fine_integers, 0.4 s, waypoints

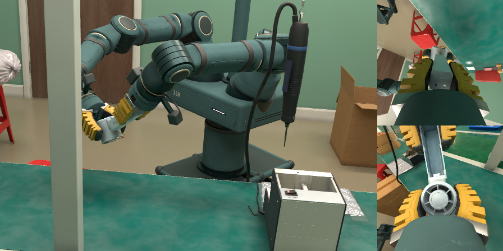R 698 216 136, -6 93 -37, 100 7 0, 52. L 692 287 200, 7 -63 -78, 99 11 0, 27. Camera 1327 1143 615, -64 -67 -38, -74 67 7
69761,21568,13587,-14204,-15223,-9670,5189,69178,28745,19953,17161,19104,-6084,2667

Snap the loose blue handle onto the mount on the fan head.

69722,21319,13663,-14793,-15890,-9133,4198,69195,28560,20508,17625,19652,-5375,581
